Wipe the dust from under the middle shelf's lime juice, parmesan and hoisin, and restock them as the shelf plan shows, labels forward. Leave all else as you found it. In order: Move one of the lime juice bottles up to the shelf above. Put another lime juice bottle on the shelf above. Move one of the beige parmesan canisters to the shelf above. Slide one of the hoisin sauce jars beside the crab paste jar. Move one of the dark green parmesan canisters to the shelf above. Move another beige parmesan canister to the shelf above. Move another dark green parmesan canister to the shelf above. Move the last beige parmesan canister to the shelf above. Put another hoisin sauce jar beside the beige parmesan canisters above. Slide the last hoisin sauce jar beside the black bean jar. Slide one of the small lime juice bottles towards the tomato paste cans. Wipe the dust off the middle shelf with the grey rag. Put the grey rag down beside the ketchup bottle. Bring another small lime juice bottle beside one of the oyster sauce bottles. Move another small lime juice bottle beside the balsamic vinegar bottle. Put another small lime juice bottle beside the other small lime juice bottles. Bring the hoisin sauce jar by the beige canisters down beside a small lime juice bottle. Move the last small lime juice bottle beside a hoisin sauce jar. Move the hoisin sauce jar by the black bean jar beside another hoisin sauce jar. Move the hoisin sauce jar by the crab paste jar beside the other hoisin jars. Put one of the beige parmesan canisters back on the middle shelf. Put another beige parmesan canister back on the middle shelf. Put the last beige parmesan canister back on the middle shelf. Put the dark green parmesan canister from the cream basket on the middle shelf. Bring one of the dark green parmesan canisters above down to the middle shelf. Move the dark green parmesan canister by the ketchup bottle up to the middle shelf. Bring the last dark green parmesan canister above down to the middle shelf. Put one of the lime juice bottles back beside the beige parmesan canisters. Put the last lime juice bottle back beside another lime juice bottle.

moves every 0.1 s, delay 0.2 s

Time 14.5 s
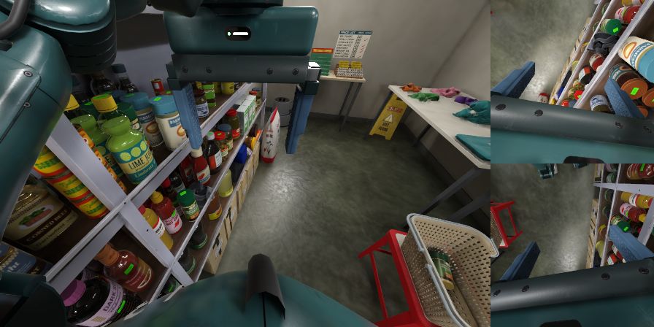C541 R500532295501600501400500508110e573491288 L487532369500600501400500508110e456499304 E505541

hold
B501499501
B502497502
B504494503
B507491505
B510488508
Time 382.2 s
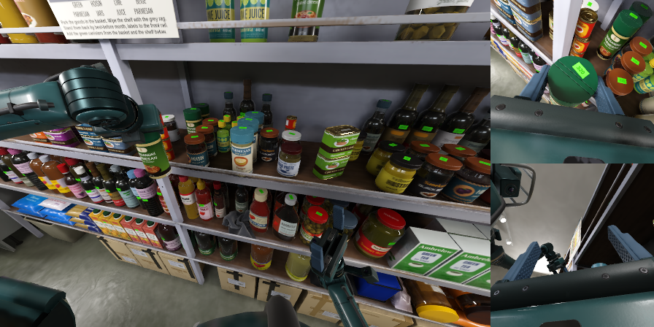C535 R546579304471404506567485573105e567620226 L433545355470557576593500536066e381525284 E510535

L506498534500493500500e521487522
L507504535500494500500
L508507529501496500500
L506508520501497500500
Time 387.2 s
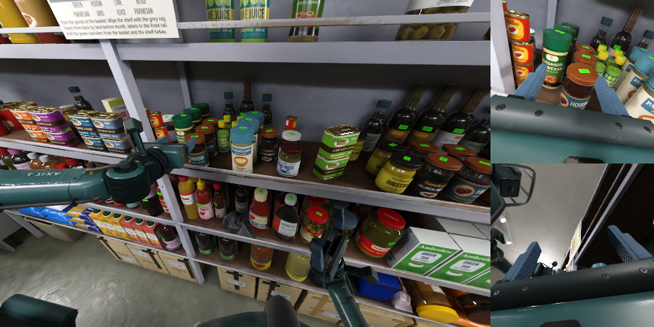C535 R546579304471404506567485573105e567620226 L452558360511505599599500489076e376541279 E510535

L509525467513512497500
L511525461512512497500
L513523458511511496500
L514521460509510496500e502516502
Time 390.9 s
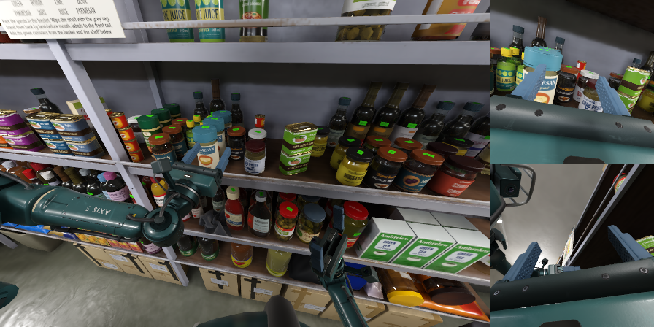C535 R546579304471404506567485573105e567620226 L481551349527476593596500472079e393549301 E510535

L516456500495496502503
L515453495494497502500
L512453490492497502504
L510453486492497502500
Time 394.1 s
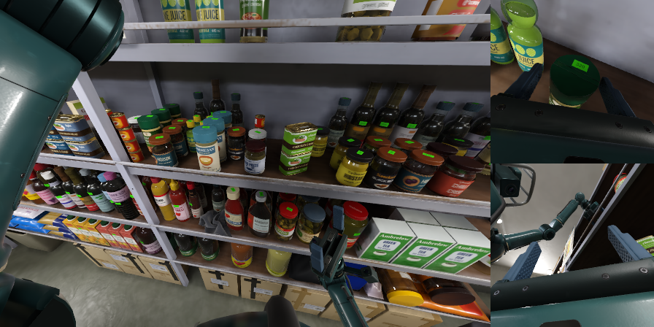C535 R546580304471404506567485573105e567620226 L504465378493543590600500508089e460492300 E510535

L499500500500500500460
L500500501500500500460
L500500500500500500460
L500500500500500500460
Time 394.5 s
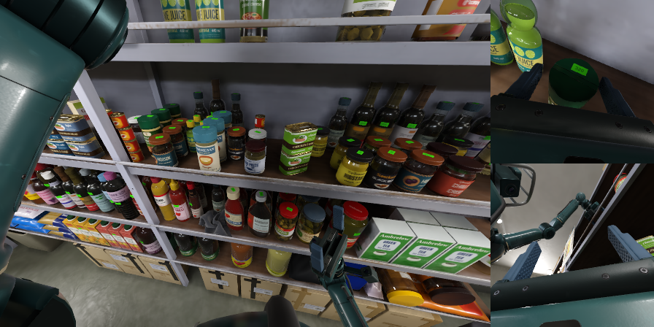C535 R546579304471404506567485573105e567620226 L504465378493543590600500508080e460492300 E510535

L500500500500500500460
L500500500500500500490
L500499500500500500490
L500495500500500500490
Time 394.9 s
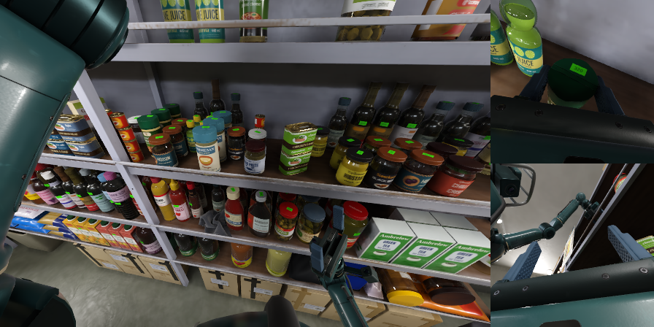C535 R546579304471404506567485573105e567620226 L504465378493543590600500507066e460492300 E510535

L500491500
L500492499
L500495498
hold
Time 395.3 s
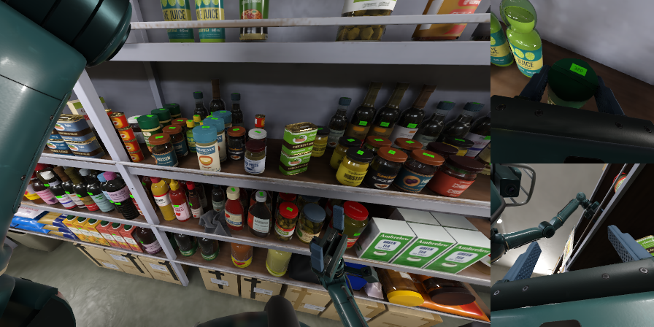C535 R546579304471404506567485573105e567620226 L504463379493543590600500507066e462491298 E510535

hold
hold
hold
L493500494501499500500
L485499488
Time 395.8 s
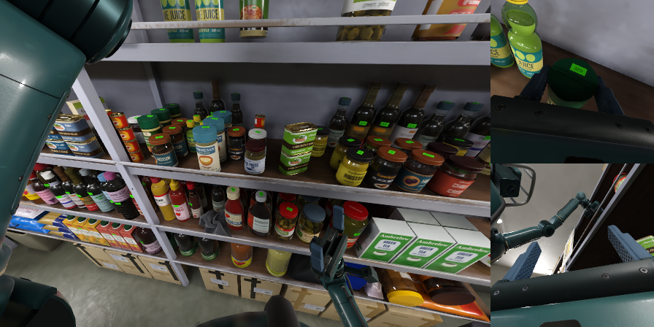C535 R546579304471404506567485573105e567620226 L504462378493543590600500507066e462491298 E510535

L477496483500499500500
L472492478499498500500
L471487476500498500500
L471483477500498500500
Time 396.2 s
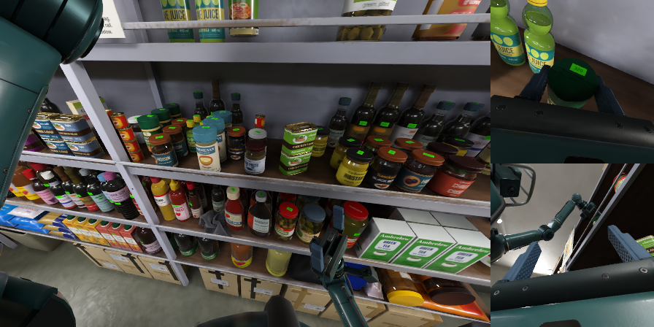C535 R546579304471404506567485573105e567620226 L495461371491542590600500510066e451490300 E510535

L474484480500498500500
L477487482500498500500
L476489480500498501500
L472490477500498500500
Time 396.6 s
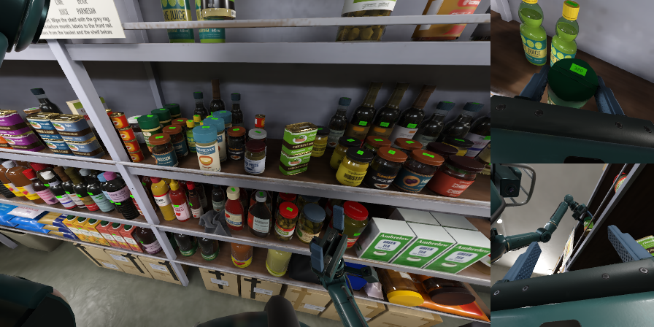C535 R546579304471404506567485573105e567620226 L483455362489542590599500512066e442488298 E510535

L468493472500498500500e469495488
L465497471e460493482
L467501476500501500500e459497482
L472503485500505500500e461502484
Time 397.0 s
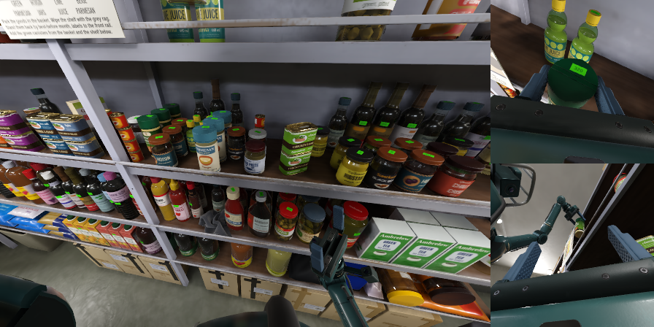C535 R546579304471404506567485573105e567620226 L469452350486542590599500515066e428485293 E510535

L476503491500510500500e465508490
L477503493500513500500e468513496
L473505492500512500500e467518497
L469510490500510500500e465521495
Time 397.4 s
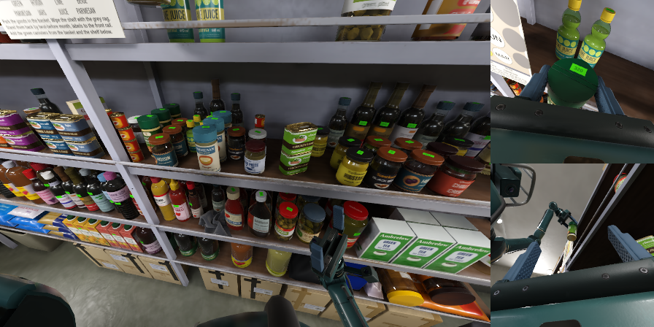C535 R546579304471404506567485573105e567620226 L456454345501542591600500499066e412489288 E510535

L466520489
L466529490500500500500
L471539495499493500500
L476546500499488500500
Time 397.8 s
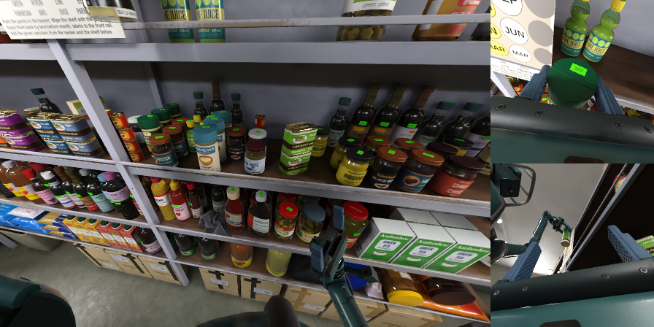C535 R546579304471404506567485573105e567620226 L441464341505541591600500495066e396500286 E510535

L480549506500486500500
L480548509500486500500
L481546511499488500500
L482542512499491500500e486521493
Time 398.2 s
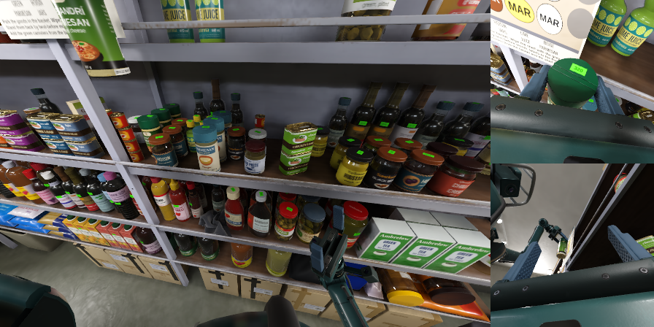C535 R546579304471404506567485573105e567620226 L433484343488541590599500513066e386513284 E510535

L484535513499493500500e488517492
L486529512500495500500
L486527513500496500500
L485528515500497500500
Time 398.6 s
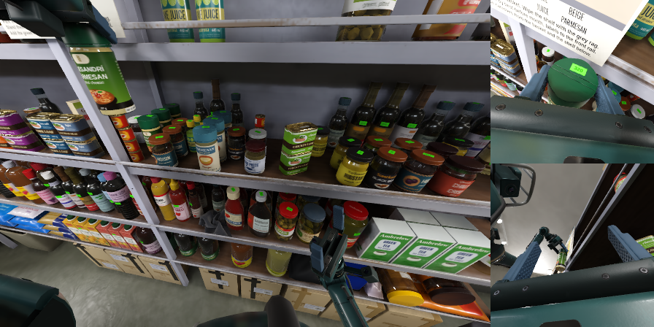C535 R546579304471404506567485573105e567620226 L426500348478542588597500524066e381521281 E510535

L482533519500497500500
L479536522500497500500
L479537525500498500500
L481537525500498500500
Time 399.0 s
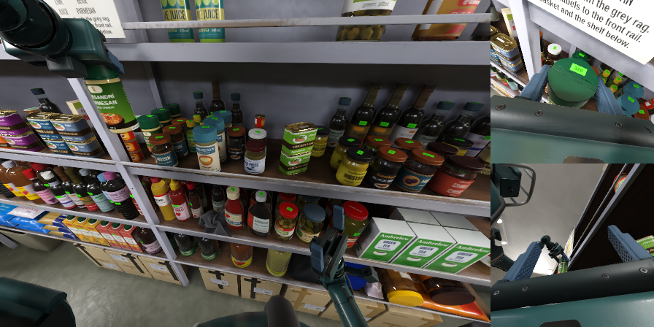C535 R546579304471404506567485573105e567620226 L418515357474542587596500529066e376530277 E510535

L485533522500498500500
L489528519500498500500
L492524517
L494524515500499500500
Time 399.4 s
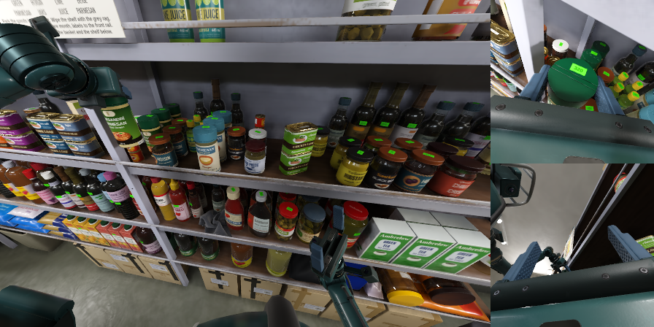C535 R546579304471404506567485573105e567620226 L411530367471542586595500532066e374536274 E510535

L496525514
L498525513500499500500
L500524510500499500500
L501521507500499500500
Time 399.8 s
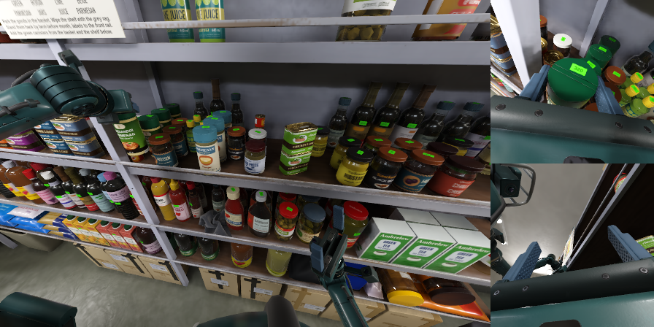C535 R546579304471404506567485573105e567620226 L409541374470541586594500533066e374538275 E510535

L501511503
hold
hold
L500499500
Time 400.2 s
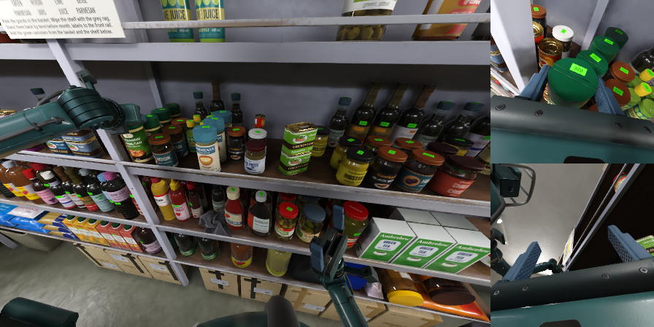C535 R546579304471404506567485573105e567620226 L409547376469542586594500534066e375539276 E510535

hold
L500502500
L501507501499500500500
L501512502
L501514502500499499500
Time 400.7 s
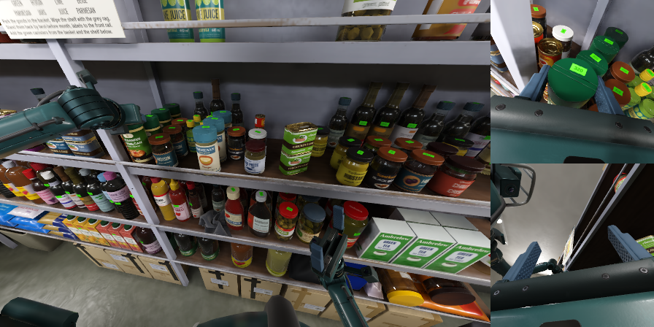C535 R546579304471404506567485573105e567620226 L409548376469542585594500534066e375539276 E510535

L501512501
L501509500500500500500
L500506500
hold
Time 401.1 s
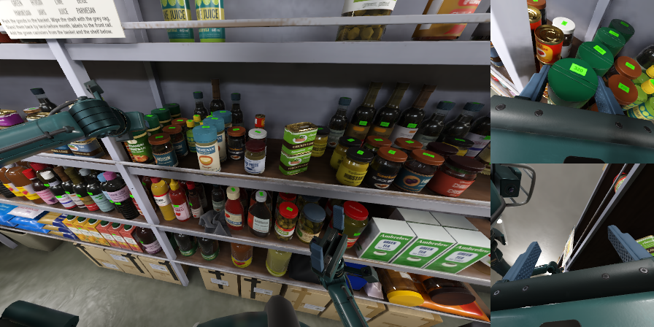C535 R546579304471404506567485573105e567620226 L409554377469542585594500535066e375540277 E510535

L500501500500500500524
hold
hold
hold
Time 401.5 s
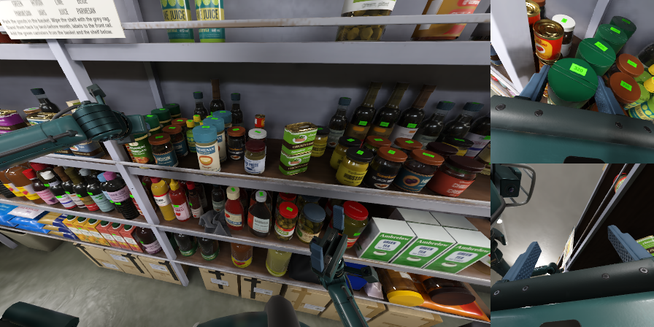C535 R546579304471404506567485573105e567620226 L409555377469542585594500535074e375540277 E510535

hold
hold
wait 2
L502492494500501500500
L505484489501502501500
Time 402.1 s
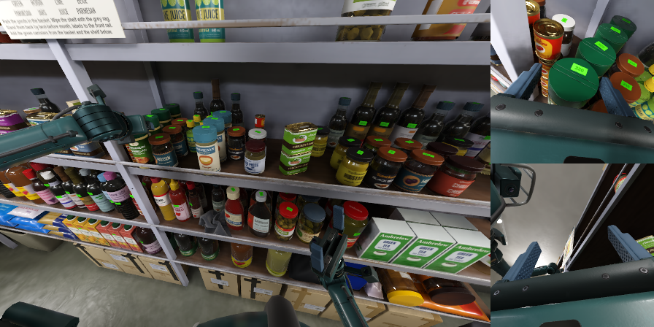C535 R546579304471404506567485573105e567620226 L409555377469542585594500535090e375540277 E510535

L508478485503504501500
L510474483503505501497
L513468480503505501500
L518463478504506501500
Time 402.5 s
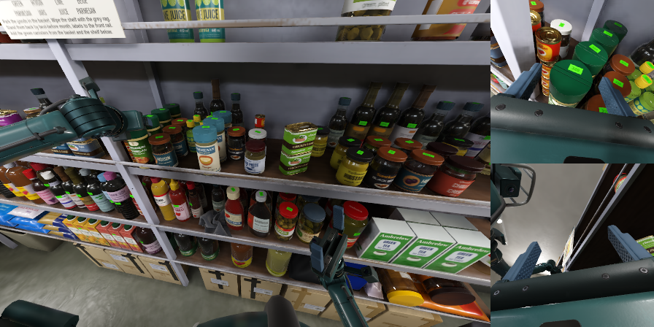C535 R546579304471404506567485573105e567620226 L412548372472540587595500530090e373540273 E510535

L521460477504507501500
L522458477504507501496
L523458478504507501500
L524458478504507501497e503486505
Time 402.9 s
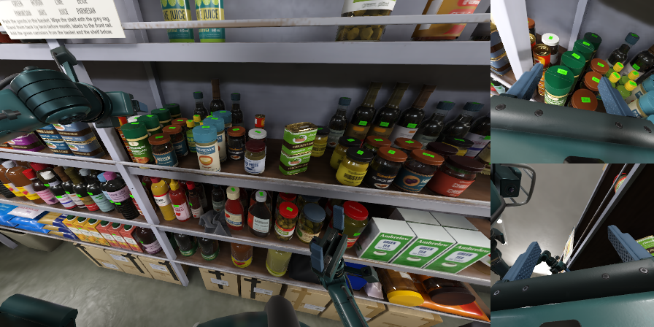C535 R546579304471404506567485573105e567620226 L420531362480534592598500521083e373537272 E510535

L524457479505507500500
L524457481505508500500
L524459484504508501500
L524460487504507501496
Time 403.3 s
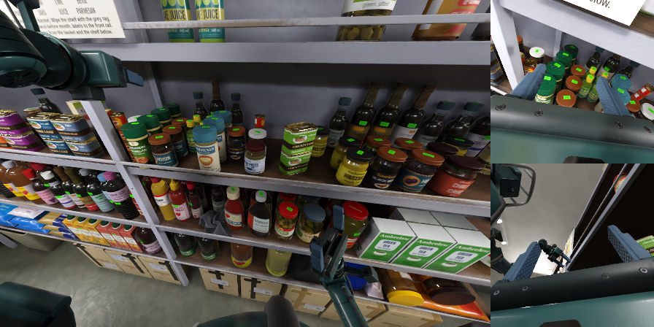C535 R546579304471404506567485573105e567620226 L431512352490527596599500510080e375531275 E510535

L521465491504506500500
L518470495503505500500
L516473500503504500500
L517474503503504499495
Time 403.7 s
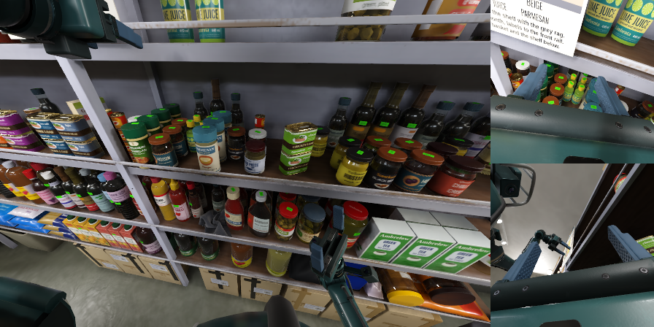C535 R546579304471404506567485573105e567620226 L440495347500522598600500500076e380524281 E510535

L518474507504504499500e512484509
L518473510504504500500
L517475513503504500500
L517476517503504500496
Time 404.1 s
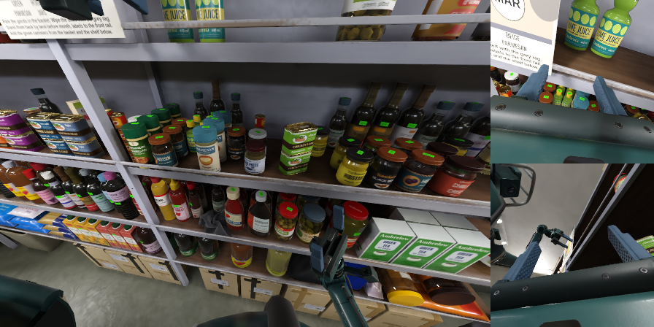C535 R546579304471404506567485573105e567620226 L448483349506517598600500494071e386517286 E510535

L519474523504505499500
L521471530505505499497
L522471535505505499500
L521472538504504499497
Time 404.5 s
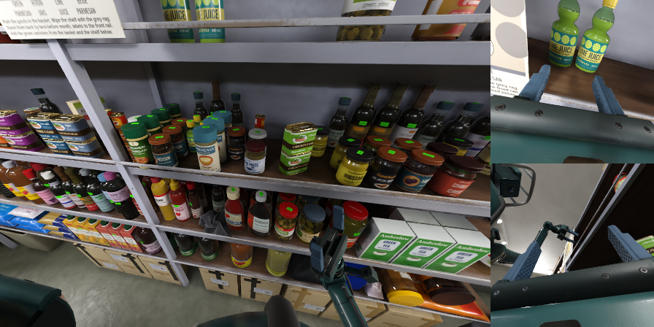C535 R546579304471404506567485573105e567620226 L458470360514512598599500486064e394511293 E510535

L520473540504504499500
L519474542504504499497
L518476542504505499500e530489513
L517478540504504499500
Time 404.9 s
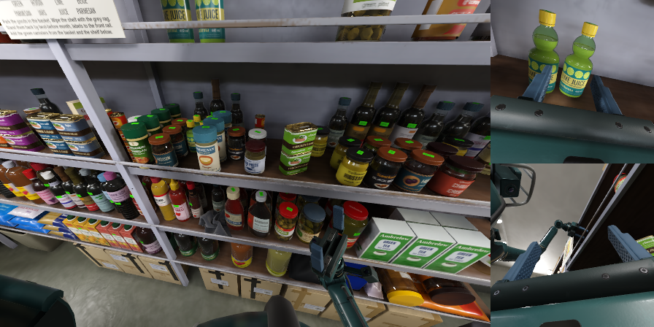C535 R546579304471404506567485573105e567620226 L466459375519507598598500480058e407506301 E510535

L513482533504503499500
L510488526503502499500
L504494514502501500500
L501498504
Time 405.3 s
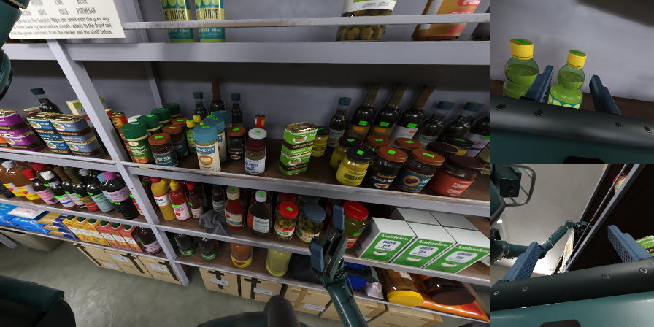C535 R546579304471404506567485573105e567620226 L472451392525502597597500475058e419503305 E510535

hold
hold
L503498508501502499500
L506496516501503499500
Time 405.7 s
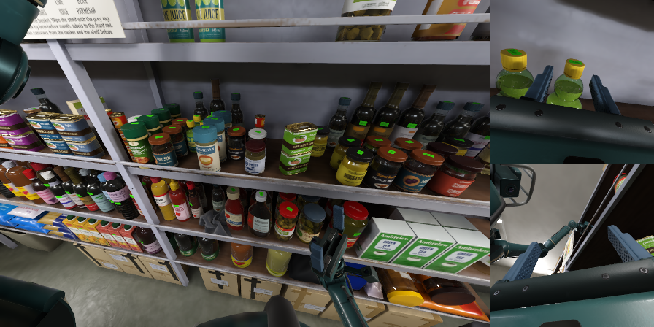C535 R546579304471404506567485573105e567620226 L473450394526501597597500474058e421502305 E510535

L507497519501502500500
L507499517501501500500
L504499510
hold
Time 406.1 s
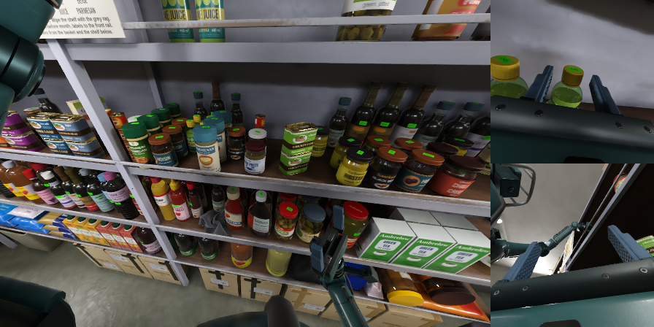C535 R546579304471404506567485573105e567620226 L476449401529500596596500471058e427502307 E510535

L499499499500500500500
L499500499500500500460
L500500500500500500460
L500501501500500500460
